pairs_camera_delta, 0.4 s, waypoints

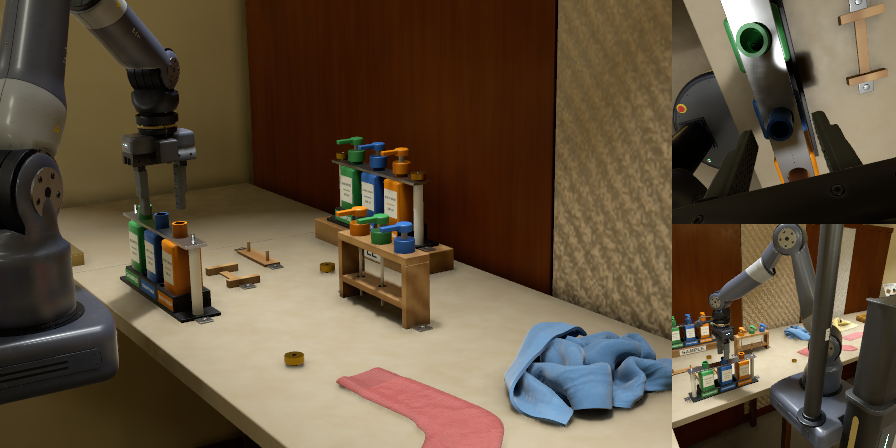R -287 -32 1785, 3 97 24, 85 -15 51, 53. Base. Camera 549, -3 -97 -24

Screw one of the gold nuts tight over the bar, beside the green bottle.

position x=+49 y=-15 z=+19 rotation rx=-0.6 ry=-19.6 rz=-4.8 grip=-3 | base forward=+0 left=+0 turn_left=+0.0
